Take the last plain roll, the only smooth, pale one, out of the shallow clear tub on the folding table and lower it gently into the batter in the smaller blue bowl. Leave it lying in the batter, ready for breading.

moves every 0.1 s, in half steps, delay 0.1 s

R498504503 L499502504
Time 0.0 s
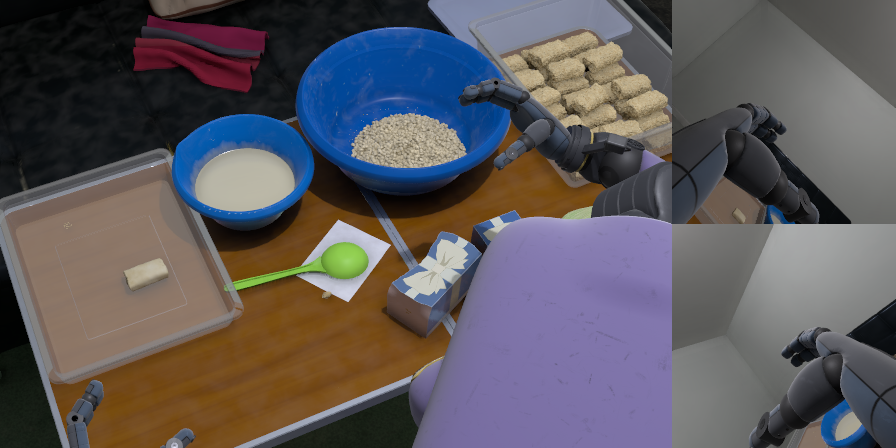C551 R548736485409491458463467587083t517489604i526592607m507592607e644747433 L450727373538491592591523465082t517511604i526408607m507408607e482740261

R485508504
R464514505
R437522508
R416530509
R403532509
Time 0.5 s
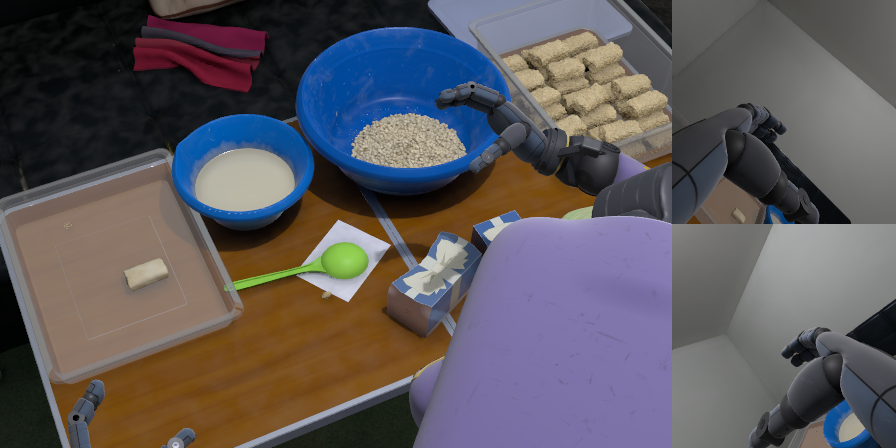C551 R536739486410491458463467587083t517489604i526592607m507592607e637753440 L450727373538491592591523465082t517511604i526408607m507408607e482741261

R398532509
R398534509501500496500
R397534510500502493500
R397532510502504484500
R397530507504506475500
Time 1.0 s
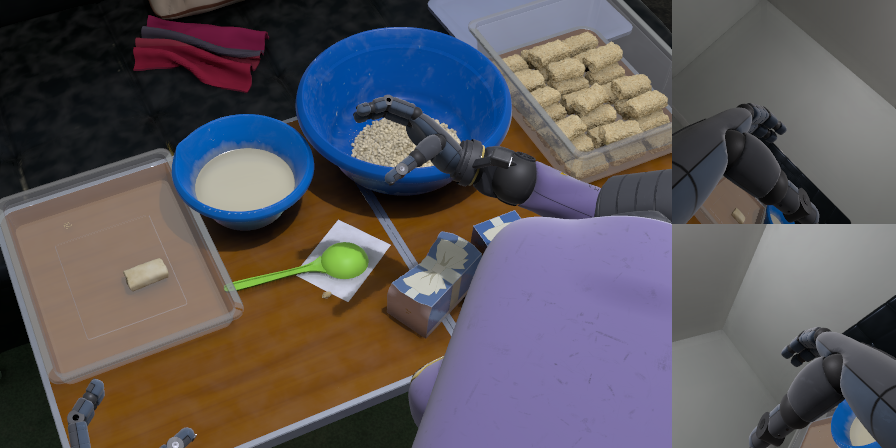C551 R508747488409496459463469587083t517489604i526592607m507592607e619762454 L450727373538491592591523465082t517511604i526408607m507408607e482741261

R400530507503506470500
R401530508504508465500
R406528509505508464500e450446593
R410526507506508462500e440434593
R413524509506510462500e427440577
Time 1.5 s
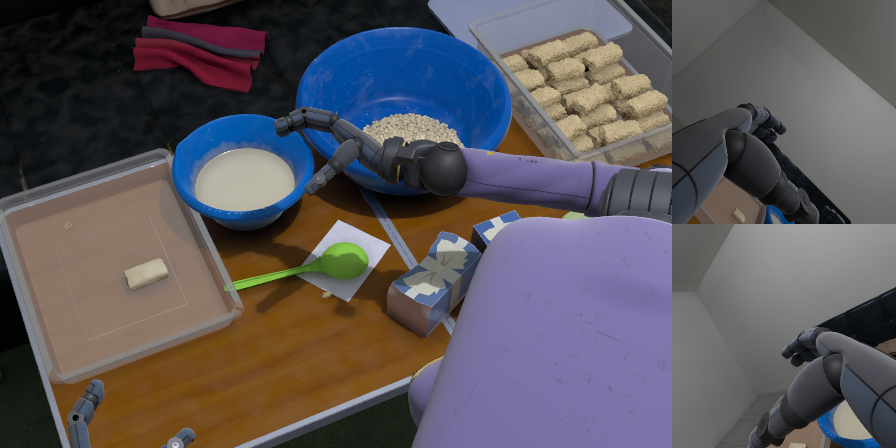C551 R481754489410526466460477589083t517489604i526592607m507592607e601751477 L450727373538491592591523465082t517511604i526408607m507408607e482741261

R416526509505510464500e420464550
R414528508505508464500e412490524
R410528507506508462500e404500508
R405528506505506464500e394500498
R400530507505506464500e384498488
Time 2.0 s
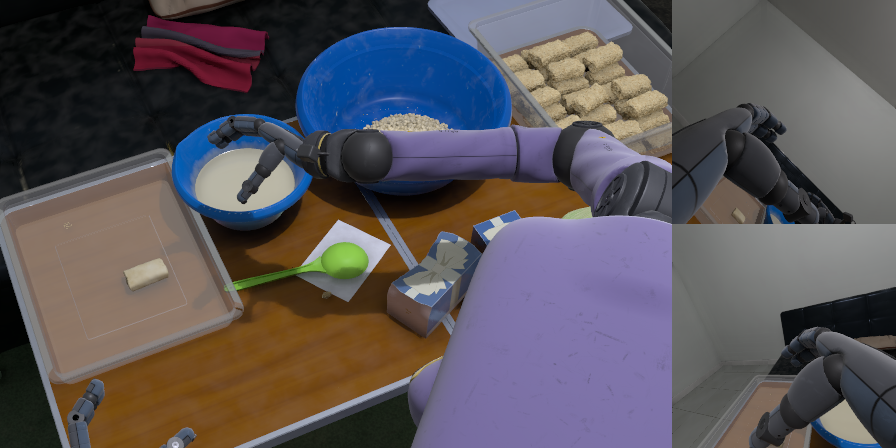C551 R457762491421557475461486591083t517489604i526592607m507592607e574747484 L450727373538491592591523465082t517511604i526408607m507408607e482741261

R407530507506506469500e390498480
R415526506505506476500e403496472
R434524505502504484500e425496473
R452520504503502490500e448496479
R474516505502502494500
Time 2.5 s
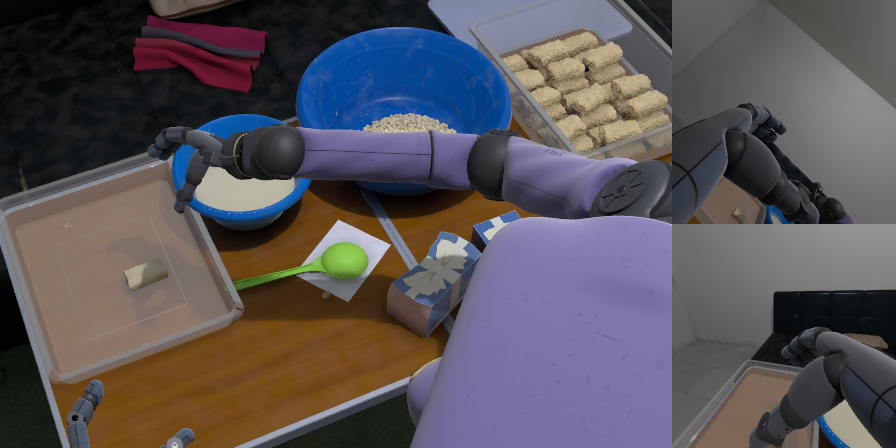C551 R438769492434572481463491592083t517489604i526592607m507592607e550746478 L450727373538491592591523465082t517511604i526408607m507408607e482741261

R488508506
hold
hold
R496506502 L498504503
R496514502e502522491 L495512504e508498479
R495526504e502548484 L495524504e507510478
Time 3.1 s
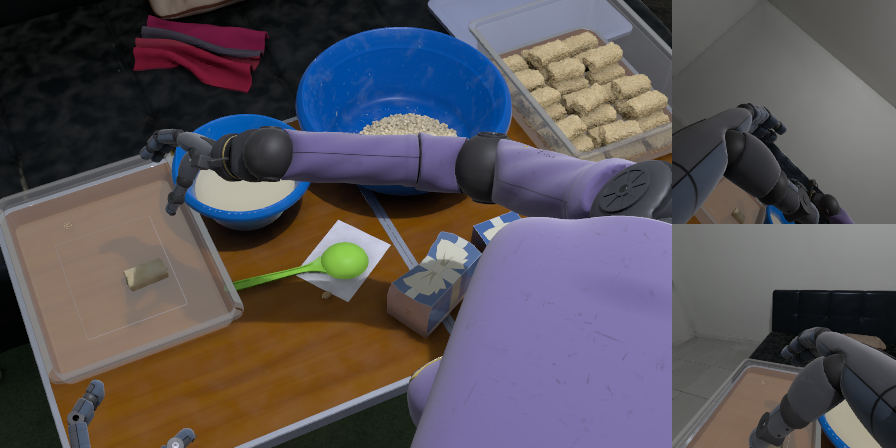C551 R436769492434573481464491593083t517489604i526592607m507592607e548747476 L450728373538491592591523465082t517511604i526408607m507408607e482741261

R495540504e502566481 L495538504e505526476
R496550505e502574481 L496548505e507536478
R496558505e501576478 L498556503498500499500e508540479
R498556503e500572480 L498554503e507538478
R498548503e501564486 L498546503e506536479
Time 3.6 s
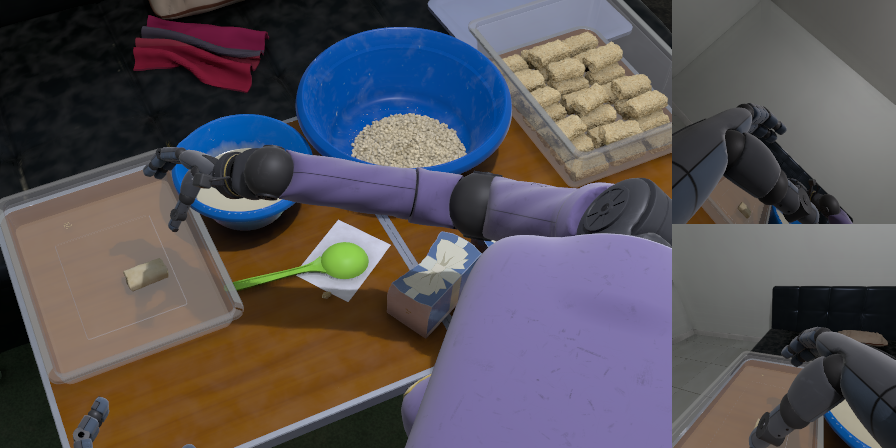C551 R436782492434573481463491593083t517489604i526592607m507592607e547765471 L450740373538491592591522465082t517511604i526408607m507408607e481753260

R498546503498500499500e500560487 L498542503e506534479
R498542503e500558490 L498540503e506532479
R496542502e500558490 L498540503e506534479
R495544504e498558489 L498540503e506534479
R498544503e500560487 L499542504e506536479
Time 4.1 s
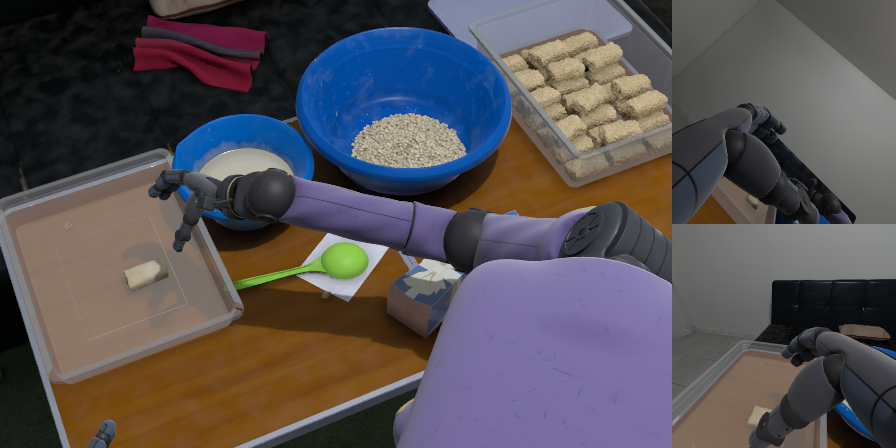C551 R436793492435573481464492593083t517489604i526592607m507592607e546780469 L449751373538491592591522465082t517511604i526408607m507408607e480765260

R498544503e498560486 L499542504e506534479
R498544503e496560485 L500542503e506534479
R498542503e498560483 L499542502e506534479
R498538503e496560482 L498538503e503534480
R498532503e494560481 L499532504e503534480
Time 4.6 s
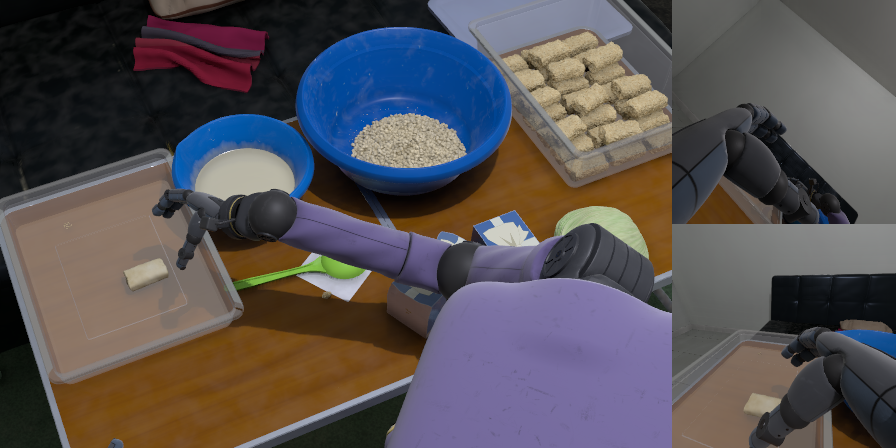C551 R436803492435573481464492593083t517489604i526592607m507592607e544796466 L449762373537491592591522465082t517511604i526408607m507408607e479778259

R498524503502500501500e493554480 L500522503e504528481
R499510502e492536477 L502510504502500501500e506508479
Re496514482 L500502503e507492480
hold
hold
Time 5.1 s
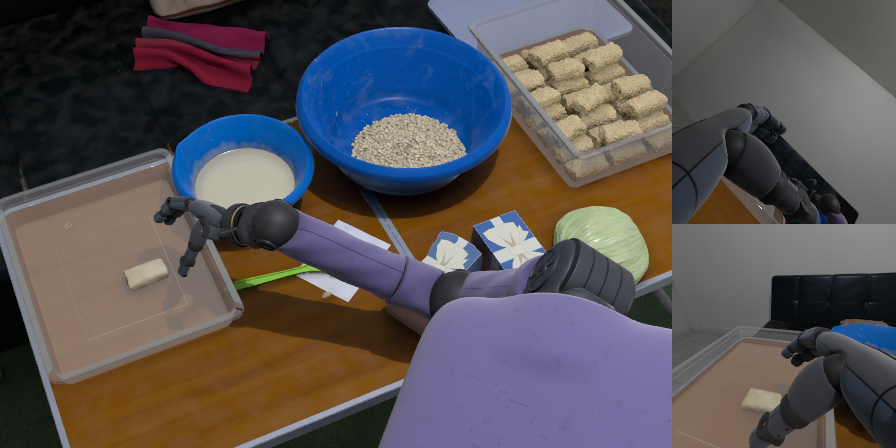C551 R436806492434573481464491593083t517489604i526592607m507592607e543803462 L450765373538491592591523465082t517511604i526408607m507408607e479783259

hold
hold
Re508496513
Re516484535
Re518478543
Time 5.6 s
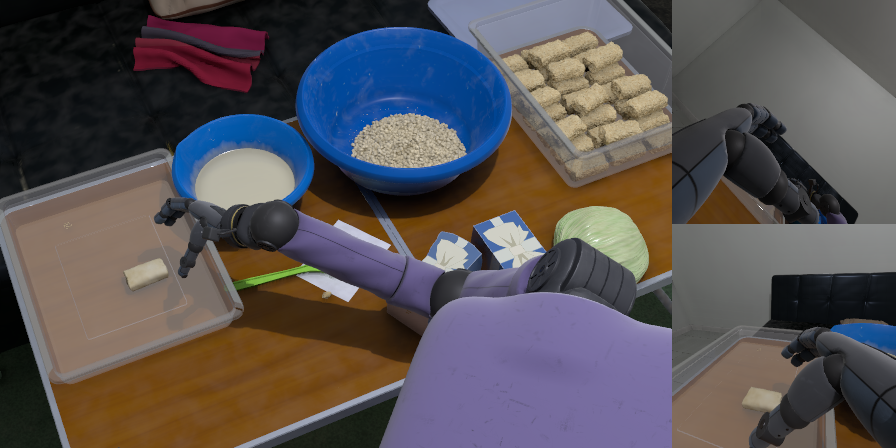C551 R436806492434573481464491593083t517489604i526592607m507592607e544801467 L450765373538491592591523465082t517511604i526408607m507408607e479783259

Re516476542
Re514472541
R498506503e511470538
Re509470534
hold
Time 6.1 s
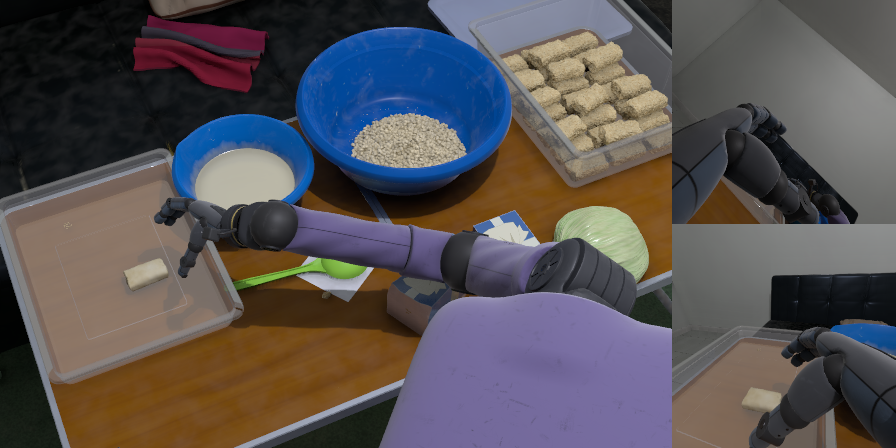C551 R436806492434573482464491593083t517489604i526592607m507592607e547793478 L450765373538491592591523465082t517511604i526408607m507408607e479783259

hold
R499506502
hold
hold
R485518506t500504501i500495500m500495500
R470532507t500511501i500488500m500488500
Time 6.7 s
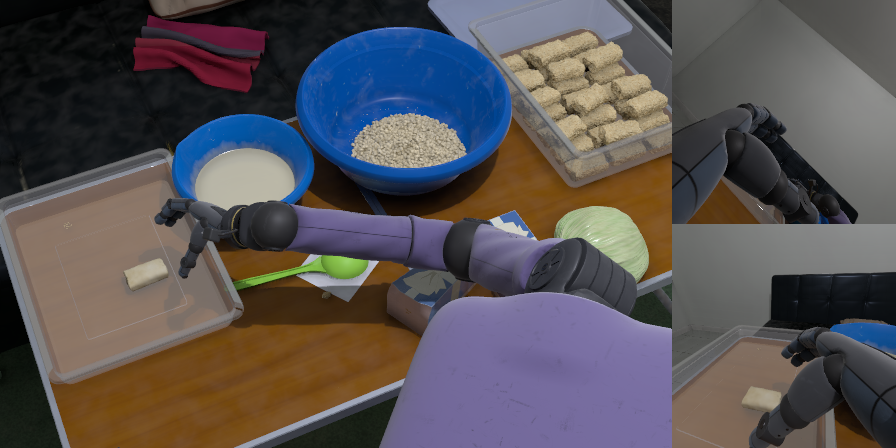C551 R436807492434573481464491593083t517489604i526592607m507592607e547792478 L450765373538491592591523465082t517511604i526408607m507408607e479783259

R458546506498500499500i500488500m500488500
R452556507t500506500i500495500m500495500
R454560508t500501500e460502473
R460558507500502500500t500509501i500494500m500497500e462500474
R470550507t500502500i500499500m500500499
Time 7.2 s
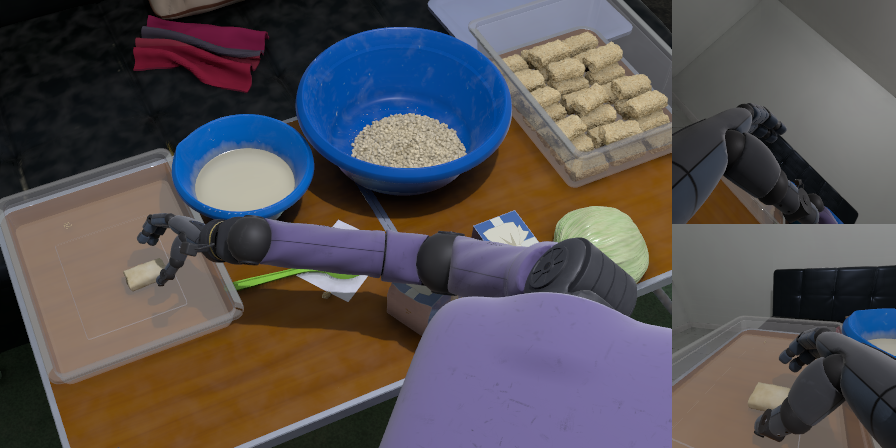C551 R425820494434573481464492593066t517499605i526581607m507581607e535792471 L450765373538491592591523465082t517511604i526408607m507408607e479783259

R479542504t500511500i500494500m500497500
R486530505t500498500i500500499m500500499
R490522503t500497500i500499500m500499500
Ri500501500m500501500
R498508503
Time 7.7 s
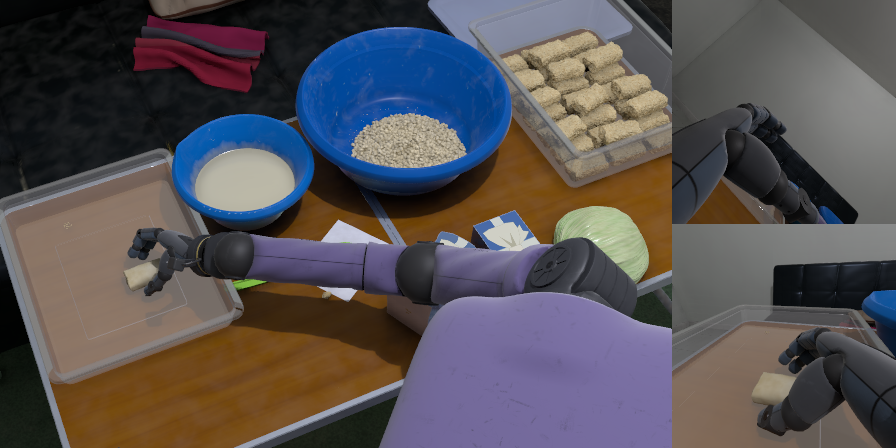C551 R421827494434573481464492593059t517503606i526578606m507578606e531792468 L450765373538491592591523465082t517511604i526408607m507408607e479783259

hold
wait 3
R495506504
R494510505
R494510505
hold
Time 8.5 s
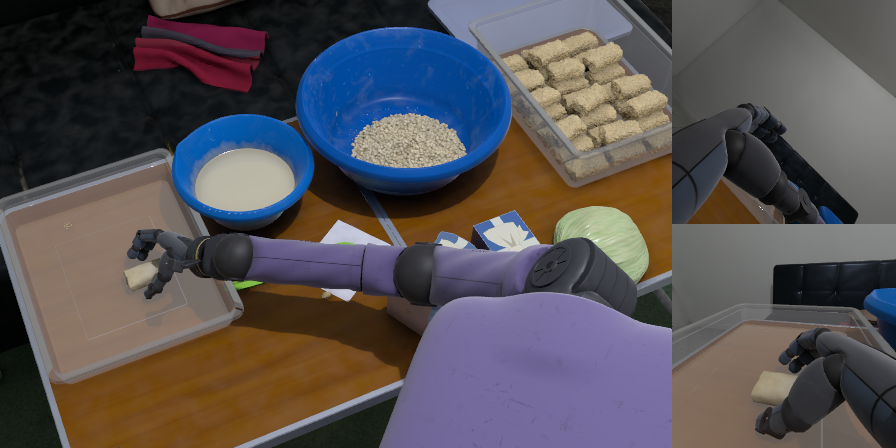C551 R421828494434573482465492593061t517502606i526579606m507579606e530792467 L450765373538491592591523465082t517511604i526408607m507408607e479783259

hold
R498502503t500503500i500496500m500496500
R496500505t500511500i500488500m500488500
R496502505i500488500m500488500
Rt500510500i500488500m500488500
Rt500509500i500488500m500488500
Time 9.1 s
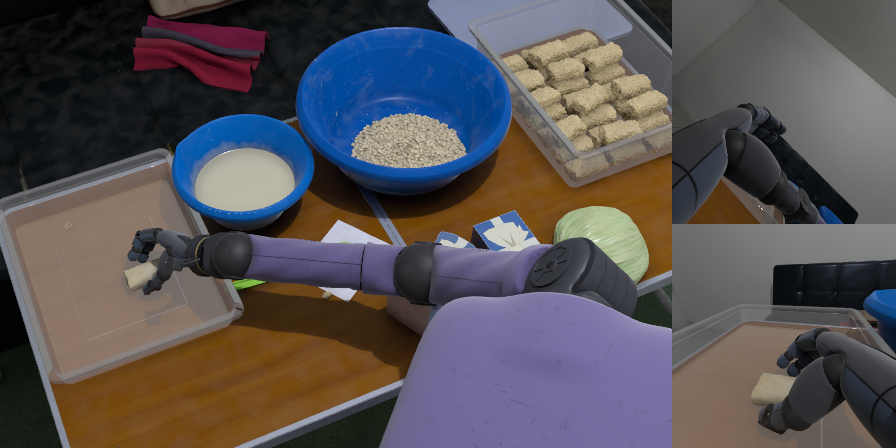C551 R421827494434573482465492593042t517511606i526568607m507568607e530792468 L450765373538491592591523465082t517511604i526408607m507408607e479783259

Rt500509500i500495500m500495500
Rt500509500i500495500m500495500
R498506503t500501499m500498499
Rt500500499i500496499m500496499
Rt500501499i500495499m500496499
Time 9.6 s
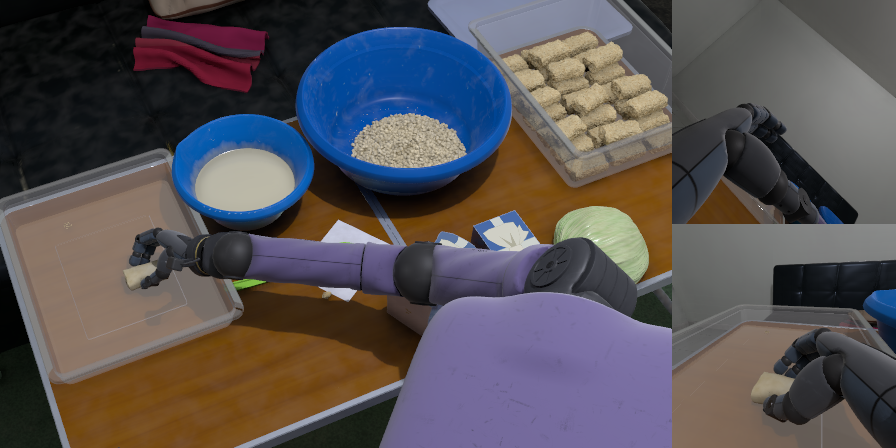C551 R421827494434573482465492593028t517517606i526560607m507560607e530792468 L450765373538491592591523465082t517511604i526408607m507408607e479783259

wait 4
Rm500499500
hold
hold
R498504503
R498490503
R498474506
R500458510499500502500
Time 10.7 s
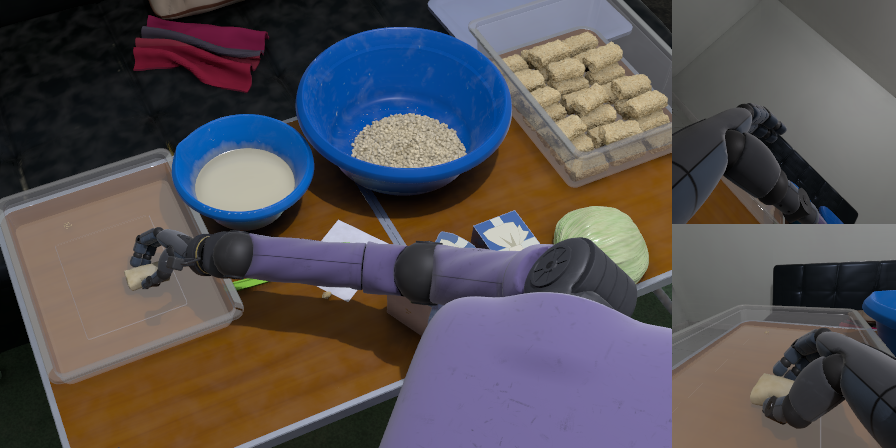C551 R421825494434573481464492593026t517517606i526558606m507558606e531792469 L450765373538491592591523465082t517511604i526408607m507408607e479783259

R504446515498500503500
R512436521498504506500
R517430528497508508500e527492528
R522434534496512509500e525492526
R523442540497516508500e523494520
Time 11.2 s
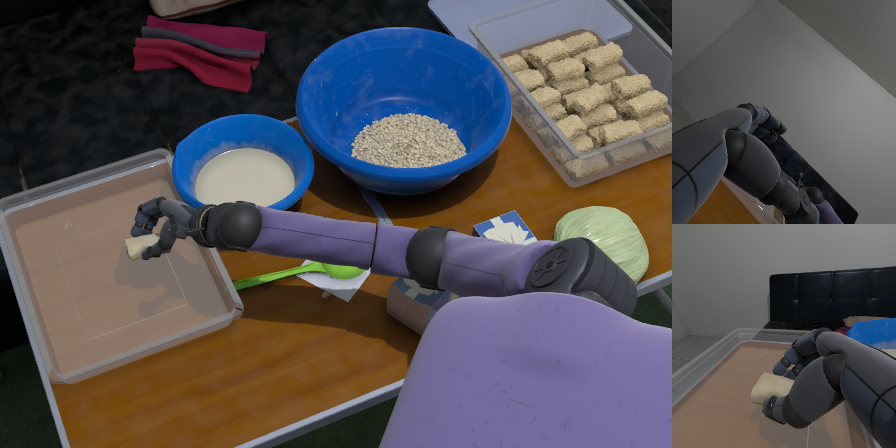C551 R424807499430569483469492595025t517517606i526558606m507558606e537789476 L450765373538491592591523465082t517511604i526408607m507408607e479783259

R519462534498514503500
R515478526497510500500
R508492516499506502500
R501500508
hold
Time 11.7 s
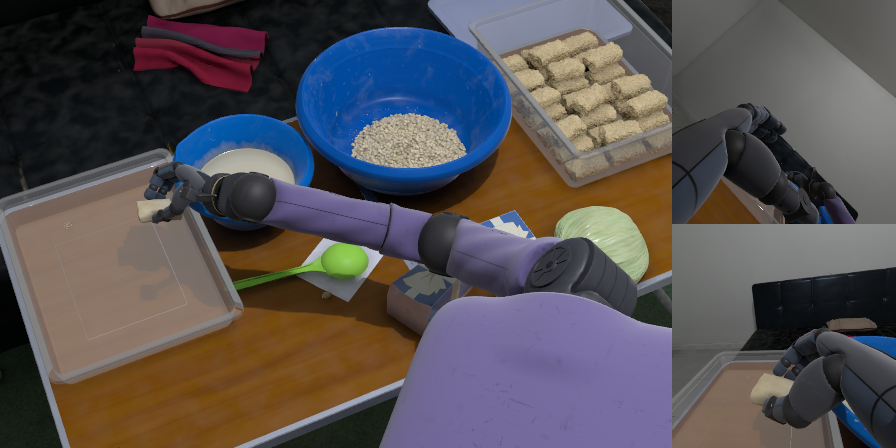C551 R429798506426567489479492598025t517517606i526558606m507558606e539788478 L450765373538491592591523465082t517511604i526408607m507408607e479783259

hold
R507494518498506499500
R520484533498514499500
R533482552498522499500
R544488565498526499500
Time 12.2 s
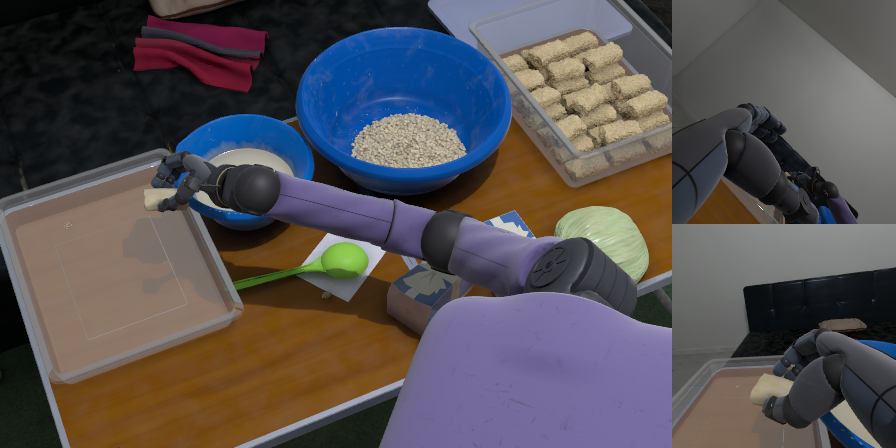C551 R434795512426567496489493599025t517517606i526558606m507558606e541788479 L450765373538491592591523465082t517511604i526408607m507408607e479783259

R549500574498530496500
R551518576498532493500e519496512
R546536572498530486500e512496511
R541550566497526480500e501496506
R532564554495522476500
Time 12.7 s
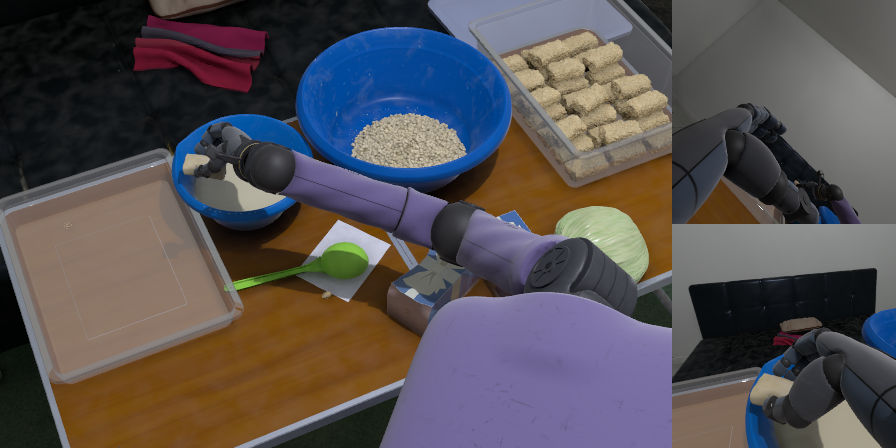C551 R448800531434574514516495599025t517517606i526558606m507558606e543786482 L450765373538491592591523465082t517511604i526408607m507408607e479783259

R525570544495516476500
R518568533497510480500
R510558523496506485500
R504548515497504490500
R500538510499502494500
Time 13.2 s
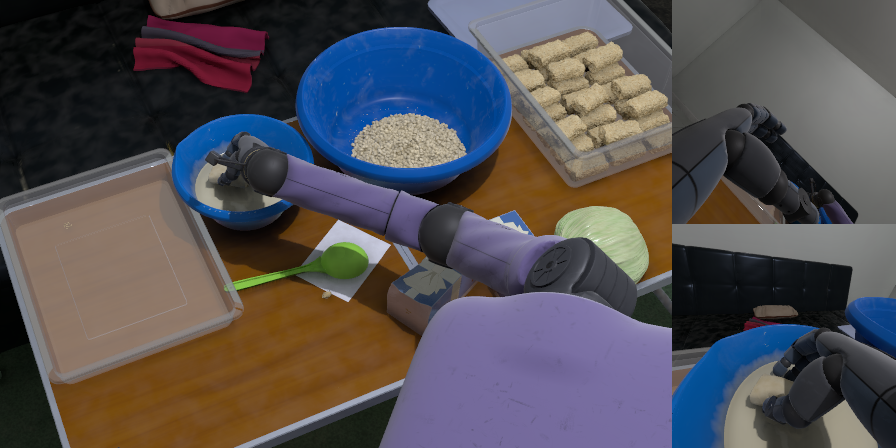C551 R453816539448584517524495597025t517517606i526558606m507558606e539786480 L450765373538491592591523465082t517511604i526408607m507408607e479783259

R500532507
R498530506498500499500
R498528506
R497520508
R498514506
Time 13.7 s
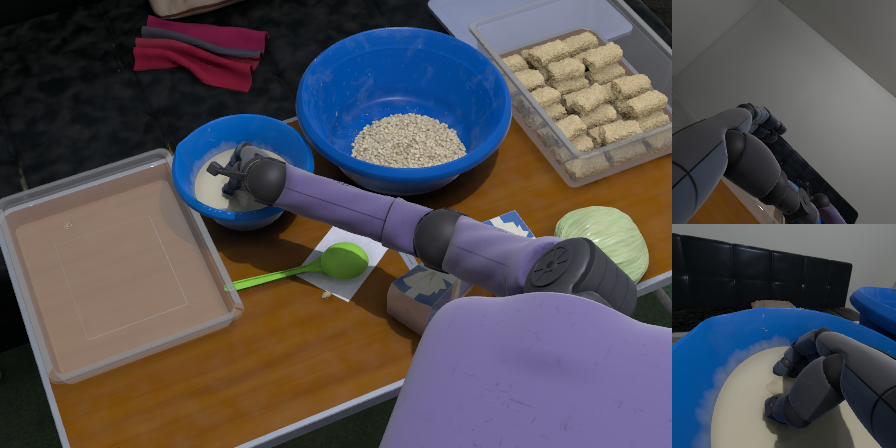C551 R454822539449585517524495597025t518517606i526558606m507558606e538787478 L450765373538491592591523465082t517511604i526408607m507408607e479783259

hold
hold
hold
R496504505t499500501i500501501m500502501
R496502505t499489501i500514502m500515502
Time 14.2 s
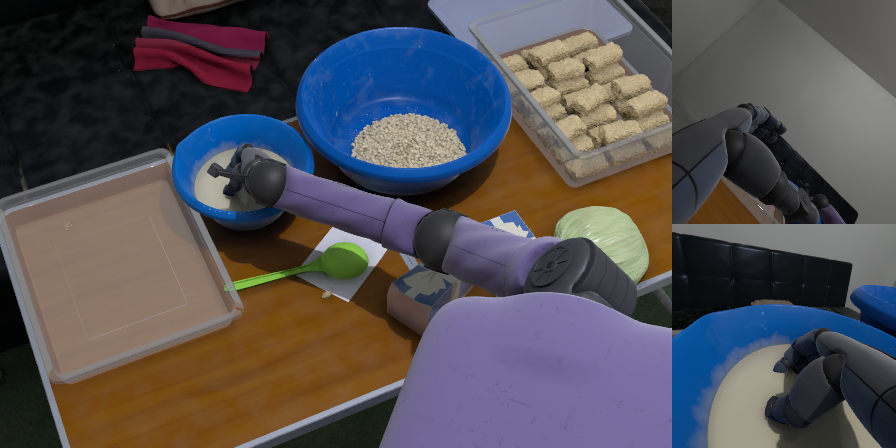C551 R454823539449585517524495597026t517516606i526558607m507558607e538787478 L450765373538491592591523465082t517511604i526408607m507408607e479783259

R496500505t499478500i500529501m500525502
R496496505t500476498i500531499m500529499
R499482504t500482497m500522498
R502466504
R506448502500500503500e532494521
